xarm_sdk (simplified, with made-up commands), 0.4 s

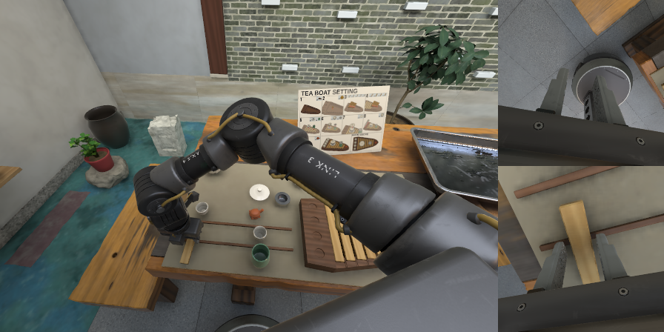R 445 69 38, 8 -4 -100, -44 -90 0, 38. L 400 431 260, 0 0 -100, 24 -97 0, 32. Base. Head -19 46. Camera 126 -25 660, 65 -22 -72, -32 -95 0
right.set_servo_cartesian([445.2, 68.7, 38.5, -179.9, -5.4, -26.1])
right.set_gripper_position(292)
left.set_servo_cartesian([399.9, 430.7, 259.8, 179.7, 0.0, 14.1])
left.set_gripper_position(246)
base.move(0.0, 0.0, 0.0)
head.move(-18.5, 46.3)

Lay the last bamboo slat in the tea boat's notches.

right.set_servo_cartesian([445.1, 68.1, 33.9, -179.8, -5.4, -26.1])
right.set_gripper_position(122)
left.set_servo_cartesian([399.9, 430.5, 259.8, 179.7, 0.0, 14.1])
head.move(-18.6, 46.3)
